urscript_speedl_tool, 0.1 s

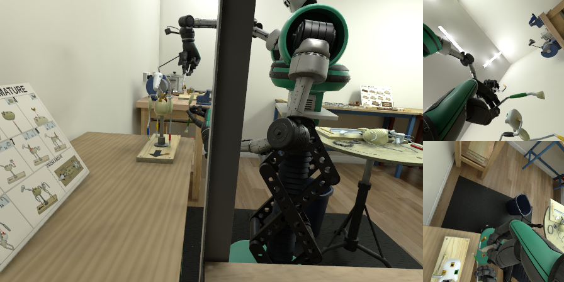R -121 29 1297, -9 87 -49, 37 48 79, 4, tips 14 36 124, 25 55 125, 6 56 125, -10 43 56, -22 42 51. L -78 186 1152, -84 -36 40, -53 47 -70, 1, tips 15 -38 124, 23 -55 125, 6 -54 126, -10 -43 56, -22 -42 51. Base. Camera 1190, 2 26 96, 100 -7 0

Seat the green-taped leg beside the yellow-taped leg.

speedl(in_tool([0.024, 0.065, -0.032, 0.16, -0.02, -0.02]), a=5) # right
rq_move(255) # right
set_thumb([0.000, 0.000, 0.000]) # right
set_index([0.000, 0.000, 0.000]) # right
set_middle([0.000, 0.000, 0.000]) # right
set_ring([0.000, 0.000, 0.000]) # right
set_little([0.000, 0.000, 0.000]) # right
speedl(in_tool([0.000, 0.000, 0.000, 0.00, 0.00, 0.00]), a=5) # left
rq_move(255) # left
set_thumb([0.000, 0.000, 0.000]) # left
set_index([0.000, 0.000, 0.000]) # left
set_middle([0.000, 0.000, 0.000]) # left
set_ring([0.000, 0.000, 0.000]) # left
set_little([0.000, 0.000, 0.000]) # left
set_base([0.000, 0.000, 0.00])
